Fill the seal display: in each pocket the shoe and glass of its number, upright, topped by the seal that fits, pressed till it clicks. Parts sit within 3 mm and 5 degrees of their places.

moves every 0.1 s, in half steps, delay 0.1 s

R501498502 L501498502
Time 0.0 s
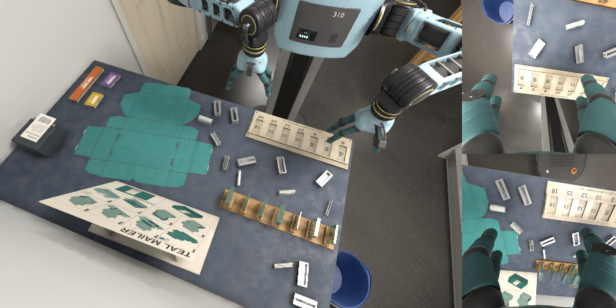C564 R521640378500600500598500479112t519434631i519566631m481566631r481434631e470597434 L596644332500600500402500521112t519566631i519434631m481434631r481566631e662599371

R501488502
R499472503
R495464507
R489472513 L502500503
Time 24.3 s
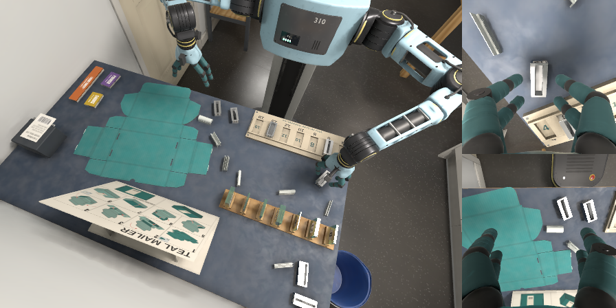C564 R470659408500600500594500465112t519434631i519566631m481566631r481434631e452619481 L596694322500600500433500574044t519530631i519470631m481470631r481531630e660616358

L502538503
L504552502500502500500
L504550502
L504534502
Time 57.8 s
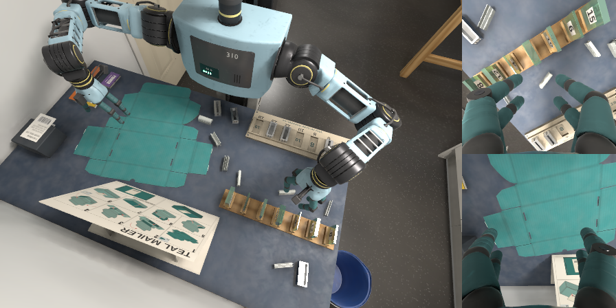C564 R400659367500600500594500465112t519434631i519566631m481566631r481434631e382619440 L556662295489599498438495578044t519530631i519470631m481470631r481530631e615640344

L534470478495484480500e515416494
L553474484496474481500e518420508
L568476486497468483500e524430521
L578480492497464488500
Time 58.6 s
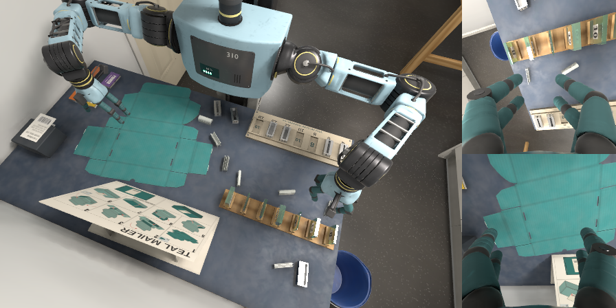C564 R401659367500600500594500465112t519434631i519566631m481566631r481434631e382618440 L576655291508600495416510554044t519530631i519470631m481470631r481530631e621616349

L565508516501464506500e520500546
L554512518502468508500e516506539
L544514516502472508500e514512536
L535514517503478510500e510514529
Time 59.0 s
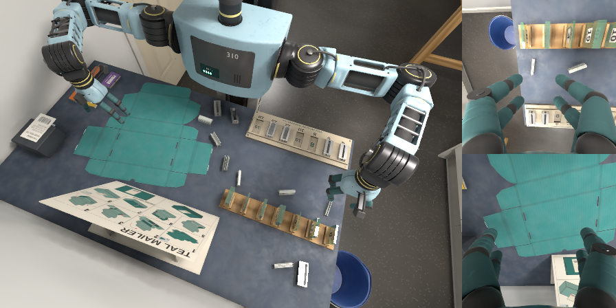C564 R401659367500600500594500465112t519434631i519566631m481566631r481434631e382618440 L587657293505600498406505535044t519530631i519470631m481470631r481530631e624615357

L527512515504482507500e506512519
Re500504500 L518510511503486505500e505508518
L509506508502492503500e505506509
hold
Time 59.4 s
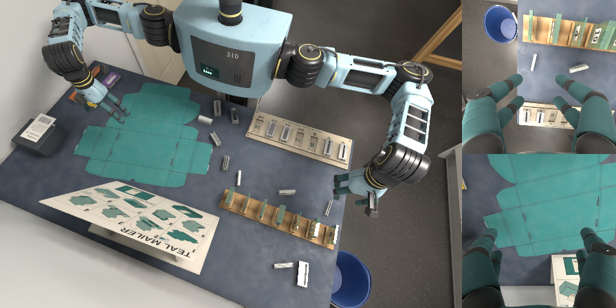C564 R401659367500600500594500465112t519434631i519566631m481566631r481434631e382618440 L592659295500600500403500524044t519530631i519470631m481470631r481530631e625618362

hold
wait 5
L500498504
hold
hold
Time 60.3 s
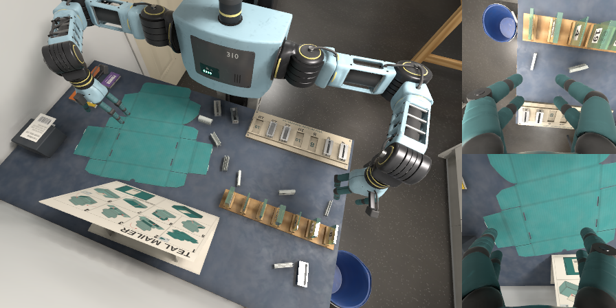C564 R401659367500600500594500465112t519434631i519566631m481566631r481434631e382617440 L592659295500600500403500524044t519530631i519470631m481470631r481530631e625618363

hold
L491510484
L481522463
L467538434
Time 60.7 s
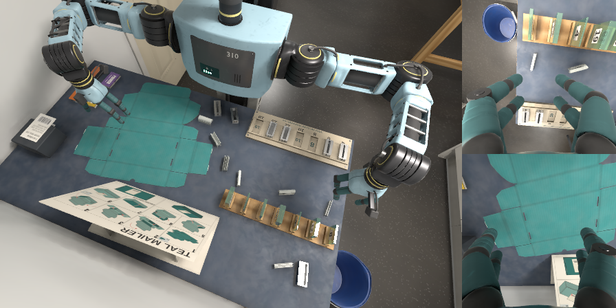C564 R401659367500600500594500465112t519434631i519566631m481566631r481434631e382617440 L591660294500600500403500524044t519530631i519470631m481470631r481530631e625618362

L456550415498498501500
L448558401
L444562394
L443564392
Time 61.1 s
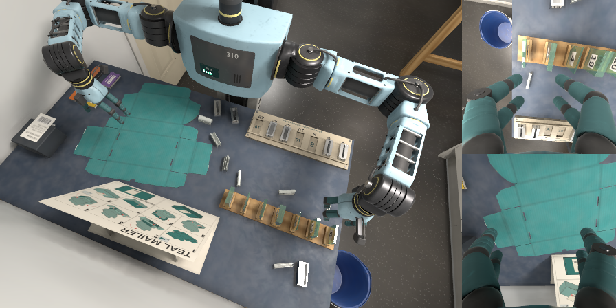C564 R401659367500600500594500465112t519434631i519566631m481566631r481434631e382617440 L584669279500600501403499523044t519530631i519470631m481470631r481530631e621618349

L444564391
L444564391
L444562391e409518409
L445562396e398520415
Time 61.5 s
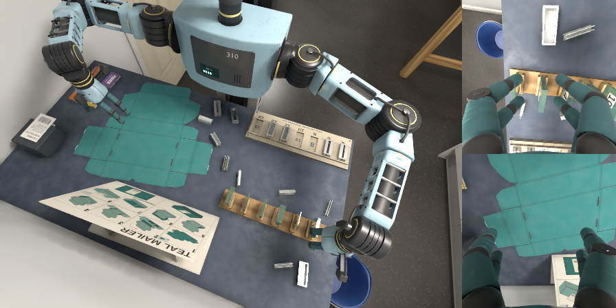C564 R401659367500600500594500465112t519434631i519566631m481566631r481434631e382617440 L574680260499600502403499523044t519530631i519470631m481470631r481530631e609621331

L449558403e392520424
L460556426
L474548450
L486532476
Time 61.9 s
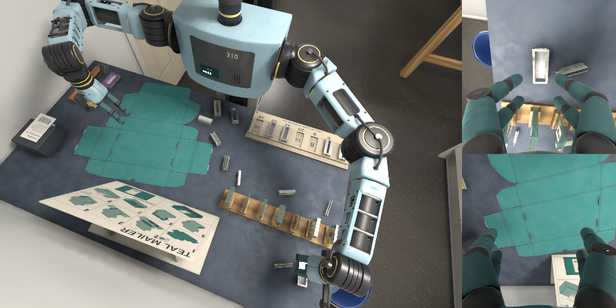C564 R400659367500600500594500465112t519434631i519566631m481566631r481434631e382617440 L566690245499600502403499523044t519530631i519470631m481470631r481530631e591625317

hold
hold
hold
hold
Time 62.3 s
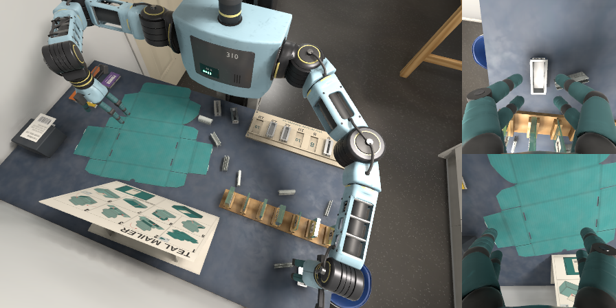C564 R401659367500600500594500465112t519434631i519566631m481566631r481434631e382617440 L565693243500600500403500523044t519530631i519470631m481470631r481530631e586626315

L502510503t500499500
L503522505t500494499i500508499m500508499r500492499
L505534509t500498500i500503500m500503500r500497500
L504540507t500493498i500510498m500510498r500490498
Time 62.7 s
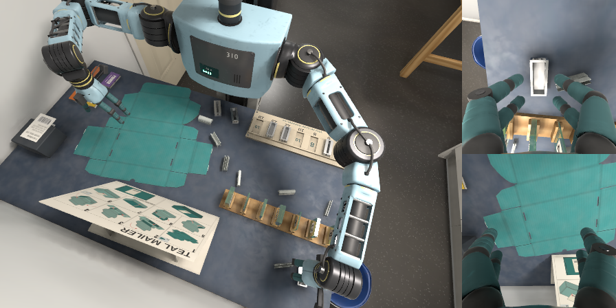C564 R400659367500600500594500465112t519434631i519566631m481566631r481434631e382617440 L565696243500600500403500523037t519527631i519474631m481473630r481526630e586628316

L503540505t500501501i500499501m500499501r500501501
L500532504t500502501
L500520504t500503501i500496501m500496501r500504501
hold
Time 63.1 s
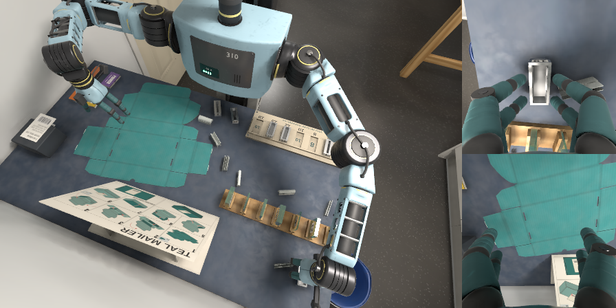C564 R401659367500600500594500465112t519434631i519566631m481566631r481434631e382617440 L565702244500600500403500523037t519527631i519474631m481474631r481526631e586630316

hold
Lt500494500i500505500m500505500r500495500
Lr500495500
Lt500494500i500505500m500505500r500495500
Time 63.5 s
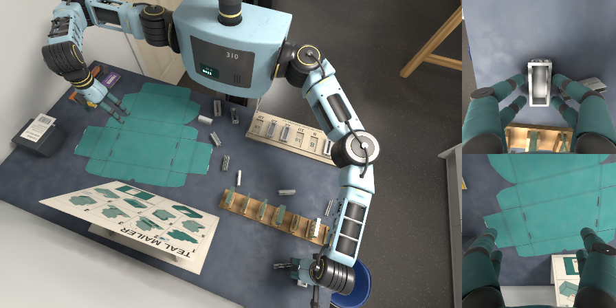C564 R401659367500600500594500465112t519434631i519566631m481566631r481434631e382617440 L565703244500600500403500523033t519525631i519475631m481475631r481525631e586630316

Lt500494500i500505500m500505500r500495500
Lt500499500i500505500m500505500r500495500
Lt500498500i500502500m500501500r500499500
Lt500491497i500512496m500512496r500489496
Lt500483493i500523490m500522491r500478491
L501496502t500479491i500530486m500529487r500471487
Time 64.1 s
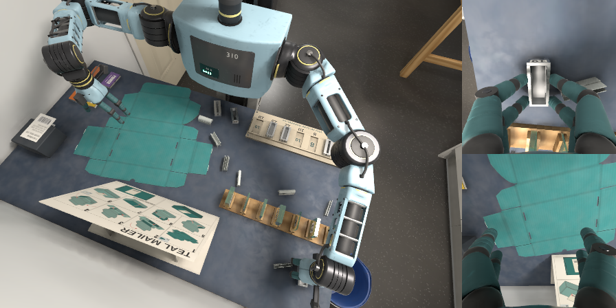C564 R401659367500600500594500465112t519434631i519566631m481566631r481434631e382617440 L565703244500600500403500523025t519520631i519479631m481479631r481521631e586630316

L499478503m500528487
L498456508t500481492
L489436525499502498500
L479426547
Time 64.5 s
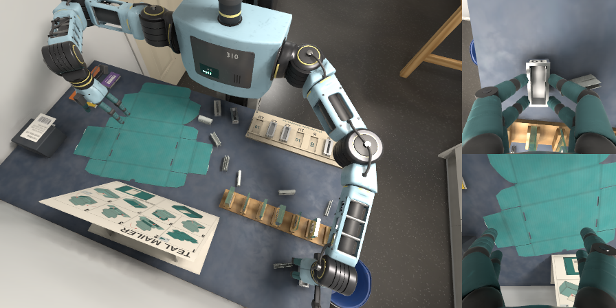C564 R401659367500600500594500465112t519434631i519566631m481566631r481434631e382617440 L565699244500600500403500523023t519519631i519479631m481479631r481519631e587629316

L467420572500504500500
L460418587
L455422595503504501500
L455432598503504501500
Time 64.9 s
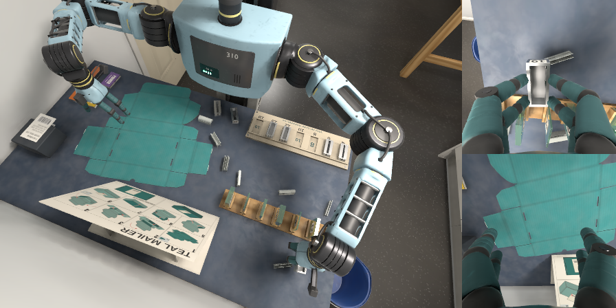C564 R401659367500600500594500465112t519434631i519566631m481566631r481434631e382617440 L560685256500600498403501525023t519519631i519479631m481479631r481519631e597624321

L449454603503504501500
L446476611503504501500
L441492619503506501500
L442498623504506500500
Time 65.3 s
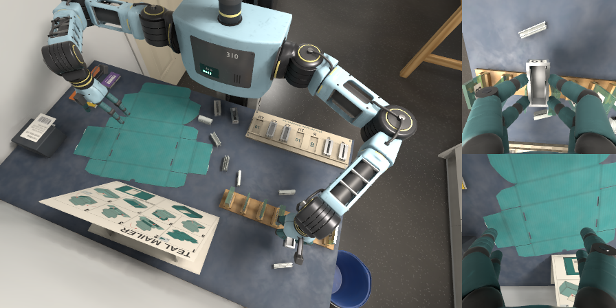C564 R400659367500600500594500465112t519434631i519566631m481566631r481434631e382617440 L551678273501600498404501528023t519519631i519479631m481479631r481519631e605621327

L440500624503506501500
L440500624503506501500
L440502624
L440504624504506502500e491498492
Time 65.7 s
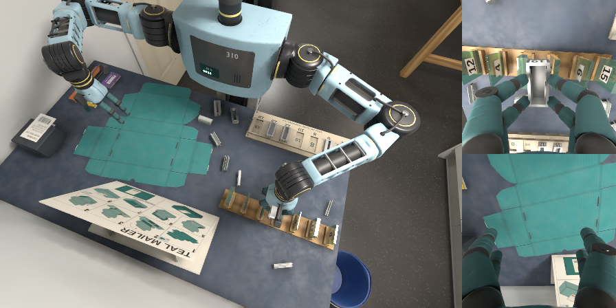C564 R400659367500600500594500465112t519434631i519566631m481566631r481434631e382617440 L540678294501600498405501531023t519519631i519479631m481479631r481519631e608621330

L442520621
L446536614503506501500
L449550608
L454554600503504501500
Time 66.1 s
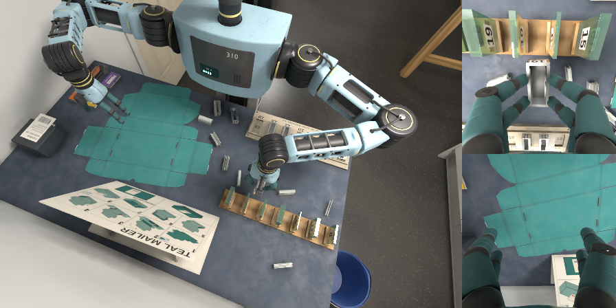C564 R400659367500600500594500465112t519434631i519566631m481566631r481434631e382618440 L531682314501600498406501534023t519519631i519479631m481479631r481519631e606622329

L460548583
L471536563
L484518537
hold
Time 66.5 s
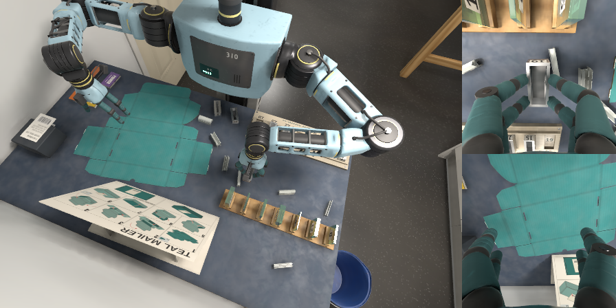C564 R400659367500600500594500465112t519434631i519566631m481566631r481434631e382618440 L524690328500600499406501535023t519519631i519479631m481479631r481519631e599627323

hold
L501500502
hold
R501498502
R501492502e500492500 L501494502e500492500
R501484502e500482500 L501484502e500482500
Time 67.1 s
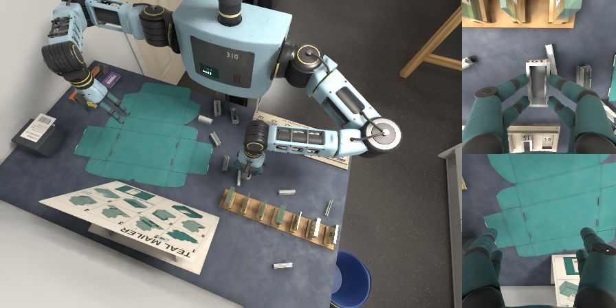C564 R400659367500600500594500465112t519434631i519566631m481566631r481434631e382618440 L523690328500600500406500535023t519519631i519479631m481479631r481519631e599627323

R501470502e500470500 L501470502e500468500
R503458501e499458498 L503458501e500458500
R503446501e499450498 L503446501e500448500
R503436501e498444497 L503436501e500442500
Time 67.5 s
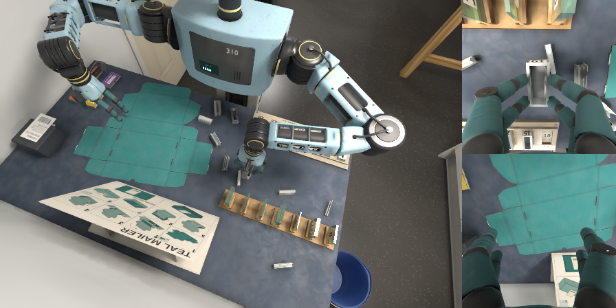C564 R400654367500600500594500465112t519434631i519566631m481566631r481434631e382611440 L523685328500600500406500535023t519519631i519479631m481479631r481519631e599620323

R501434502e499444498 L501432502e499440498
R502438503e499444498 L501438502e499444498
R502444503e499446498 L501444502e499446498
R502446503e499448498 L501446502t500482493i500530485m500529486r500474488e499448498
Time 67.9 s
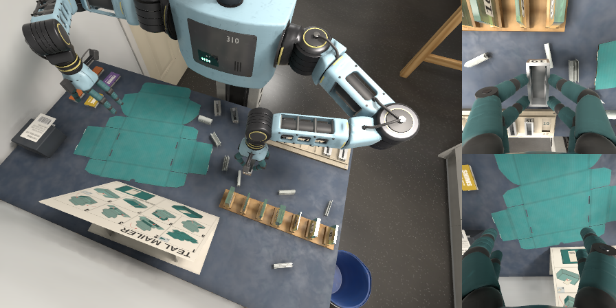C564 R400643367500600500594500465112t519434631i519566631m481566631r481434631e382602440 L523674328500600500406500535023t519519631i519479631m481479631r481519631e599610323

R501448502e499450498 L501448502e499450498
R501450502e499452498 L501450502e500452500
R503452501e499452498 L501454502e500454500
R503450501e499450498 L503450501e500452500
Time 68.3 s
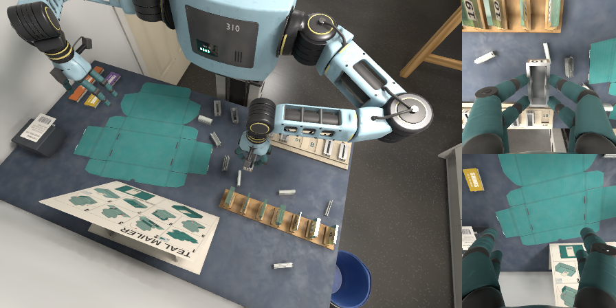C564 R400635367500600500594500465112t519434631i519566631m481566631r481434631e382595440 L523666328500600500406500535023t519519631i519479631m481480631r481520631e599604323

R503450501e499450498 L503450501e500450500
R501448502e499450498 L503448501e500450500
R501452502e500452500 L502452503e499450498
R501452502e499452498 L502452503e499452498
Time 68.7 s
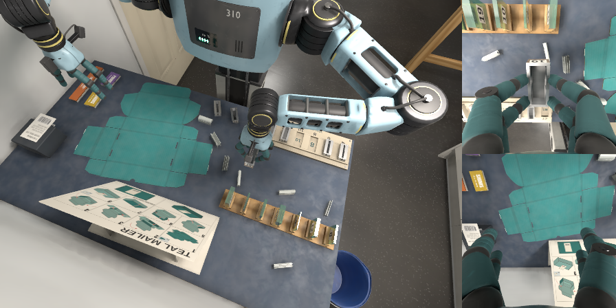C564 R400627367500600500594500465112t519434631i519566631m481566631r481434631e382587439 L524658328500600500406500535023t519519631i519479631m481480631r481520631e599595323

R501454502e500454500 L501454502e499454498
R502454503e499456498 L501454502e499456498
R502458503e500458500 L501458502e499458498
R503460501e499458498 L501460502e500460500
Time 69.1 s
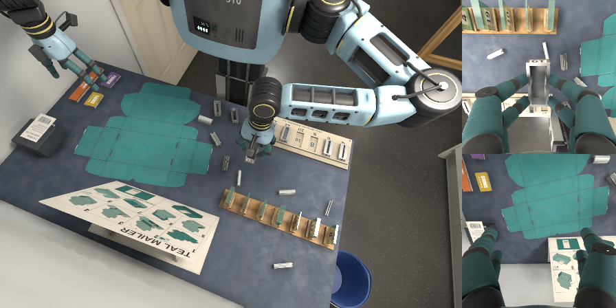C564 R400619367500600500594500465112t519434631i519566631m481566631r481434631e382579440 L523650328500600500406500535023t519519631i519479631m481480631r481520631e599587323

R503458501e499458498 L501458502e500458500
R501456502e499458498 L501456502e500458500
R502456503e500458500 L503458501e500458500
R502464503e500458500 L503464501e500460500
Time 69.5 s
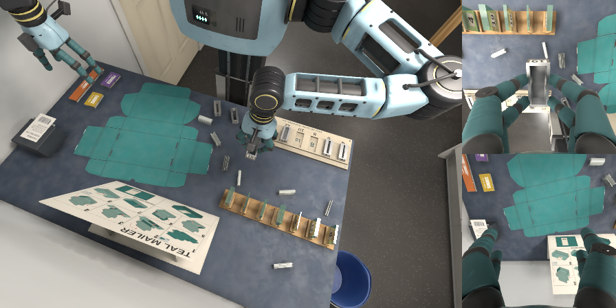C564 R400612367500600500594500465112t519434631i519566631m481566631r481434631e382571439 L523643328500600500406500535023t519519631i519479631m481480631r481520631e599580323

R503476501e500466500 L503476501e498468501
hold
R501496502
hold
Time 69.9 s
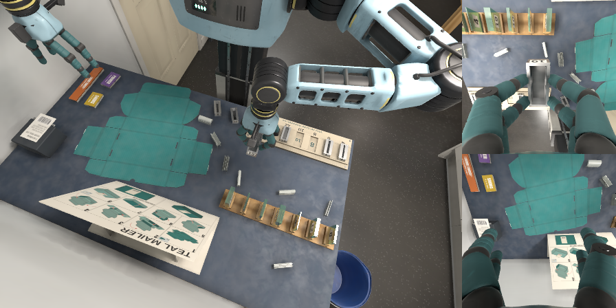C564 R400607367500600500594500465112t519434631i519566631m481566631r481434631e382565440 L524638328500600500406500535023t519519631i519479631m481480631r481520631e599574323

hold
hold
hold
B493503500
B480510500
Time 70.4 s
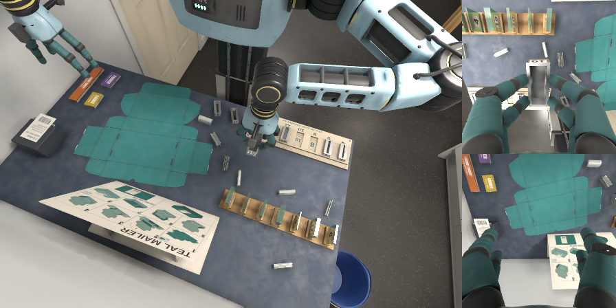C564 R400607367500600500594500465112t519434631i519566631m481566631r481434631e382565440 L524638328500600500406500535023t519519631i519479631m481480631r481520631e599574323

B465517500
B455521500
L514496513 B450523500
B453522500
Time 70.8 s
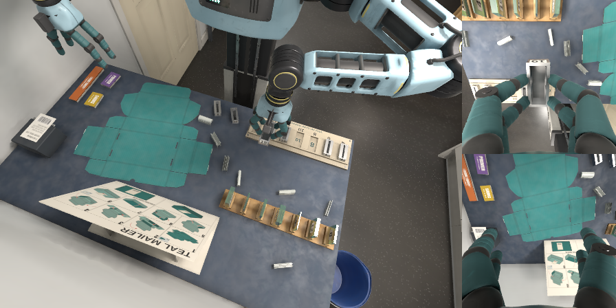C564 R412607378500600500594500465112t519434631i519566631m481566631r481434631e392565450 L535638340500600500406500535023t519519631i519479631m481480631r481520631e610574333

B462518500
B477511500
hold
hold
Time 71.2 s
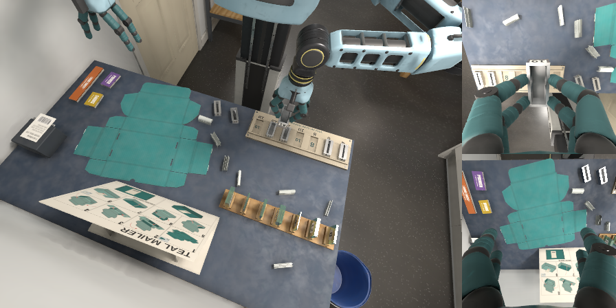C564 R425606390500600500594500465112t519434631i519566631m481566631r481434631e404565461 L547638351499600499406500535023t519519631i519479631m481480631r481520631e621574345

hold
hold
hold
hold
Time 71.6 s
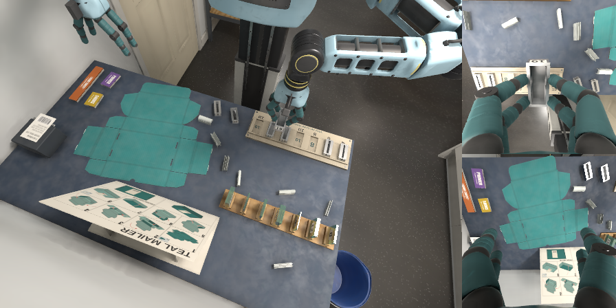C564 R422607388500600500594500465112t519434631i519566631m481566631r481434631e404565462 L545638350500600500406500535023t519519631i519479631m481480631r481520631e621574345

hold
hold
hold
hold
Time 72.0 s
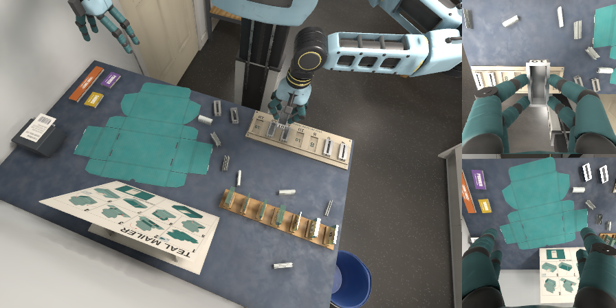C564 R423607388500600500594500465112t519434631i519566631m481566631r481434631e404565461 L546638350500600500406500535023t519519631i519479631m481480631r481520631e621574345

hold
hold
L500516516
L496538525
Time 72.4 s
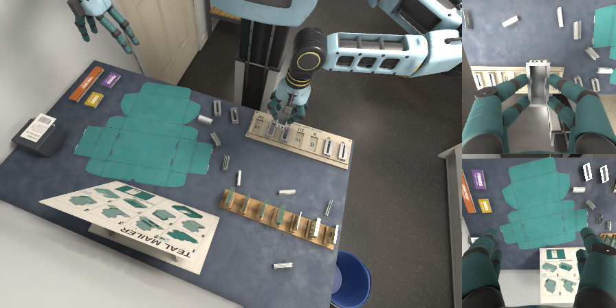C564 R423607389500600500594500465112t519434631i519566631m481566631r481434631e405565462 L546638350500600499406500535023t519519631i519479631m481480631r481520631e621574345

L490568543
L485588555
L483602567
L483610574
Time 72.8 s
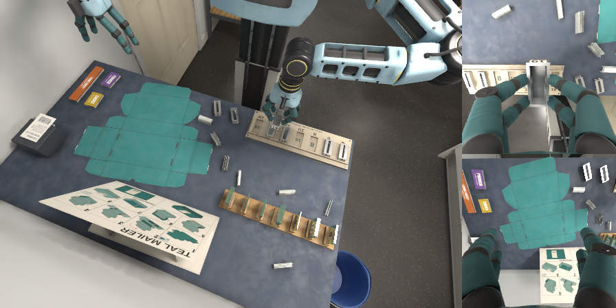C564 R423607388500600500594500465112t519434631i519566631m481566631r481434631e404565461 L544650357501600500406501535023t519519631i519479631m481480631r481520631e618579343

L484612576
L484612576
L483612574e447572508
L484612572e445572513
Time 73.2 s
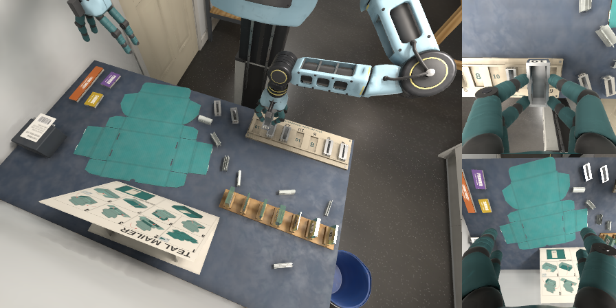C564 R423607388500600500594500465112t519434631i519566631m481566631r481434631e405565462 L540670369501600500406501535023t519519631i519479631m481480631r481520631e610592342

L483610570
L485604566
L489586550
L495566531t500483494
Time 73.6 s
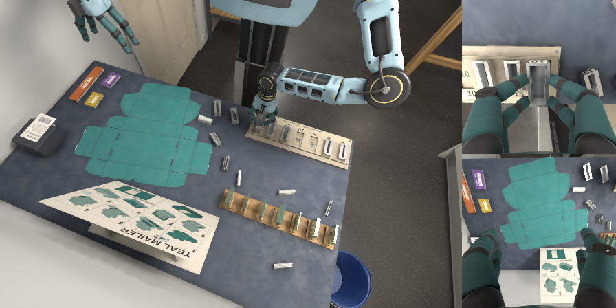C564 R422607388500600500594500465112t519434631i519566631m481566631r481434631e404565461 L537689381501600500406501535023t519519631i519479631m481480631r481520631e600605345

L501540513
hold
hold
hold
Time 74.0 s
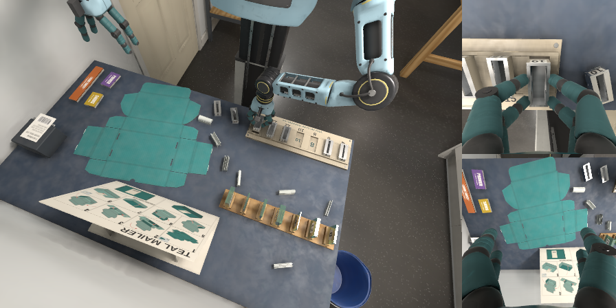C564 R422607388500600500594500465112t519434631i519566631m481566631r481434631e404565461 L537696384500600499406500535023t519519631i519479631m481480631r481520631e597610348

L501498502
L501500502501500502500
L501504502506502506500
L500508500511502507500
L501510497511502507500
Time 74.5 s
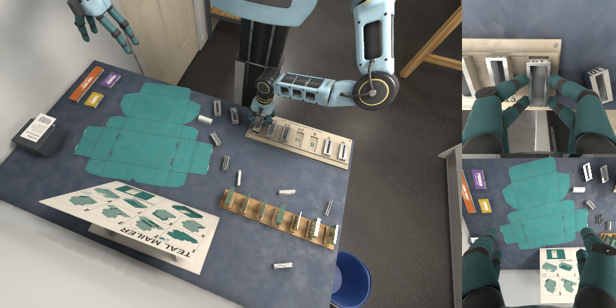C564 R422607388500600500594500465112t519434631i519566631m481566631r481434631e404565461 L537696384499600501406499535023t519519631i519479631m481480631r481520631e597610348

L502508496508500507500
L504506495
L504504495
L503506498493500495500
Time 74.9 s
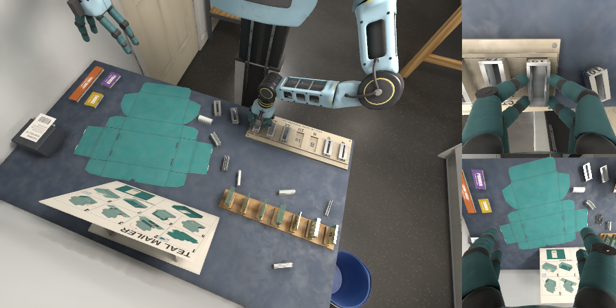C564 R422607388500600500594500465112t519434631i519566631m481566631r481434631e404565461 L537698383495600506407493536023t519519631i519479631m481480631r481520631e600609348

L499510503487500489500
L499512505487500489500
L499512505
L500506504496500498500
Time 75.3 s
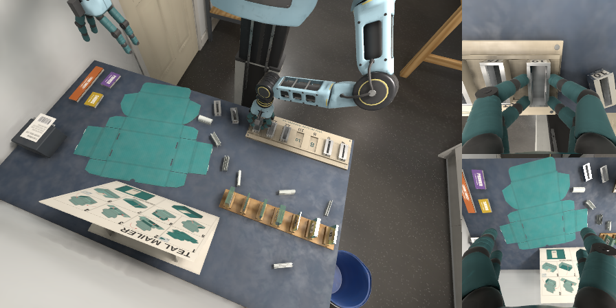C564 R422607389500600500594500465112t519434631i519566631m481566631r481434631e404565461 L536699383500600501407499536023t519519631i519479631m481480631r481520631e596611349

hold
hold
hold
hold
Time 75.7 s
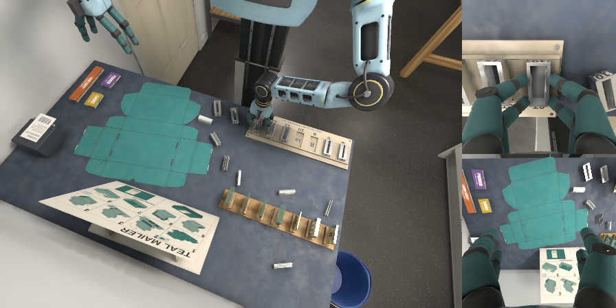C564 R422607388500600500594500465112t519434631i519566631m481566631r481434631e404565461 L536700383501600499407501536023t519519631i519479631m481480631r481520631e595612349

hold
hold
L503502501
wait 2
Lt500487495i500523490m500522491r500479492
Lt500495499i500508498m500508498r500493498
Lt500501500i500499500m500499500r500501500
Lt500503500i500497500m500497500r500503500
Lt500505500i500495500m500495500r500505500
Lt500508500i500493500m500492500r500508500
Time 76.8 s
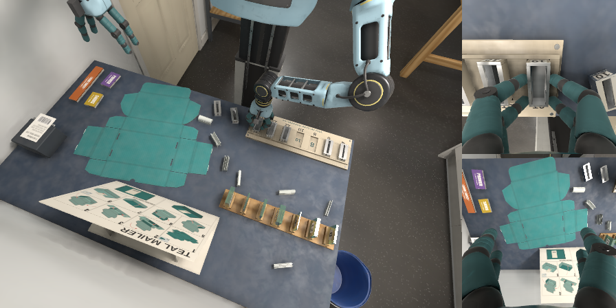C564 R422607388500600500594500465112t519434631i519566631m481566631r481434631e404565461 L536700383501600499407501536028t519521631i519477631m481478631r481522631e595612349

L503500501i500495500m500495500r500506500
Lt500504500r500503500
L503496501t500501500
L501480502
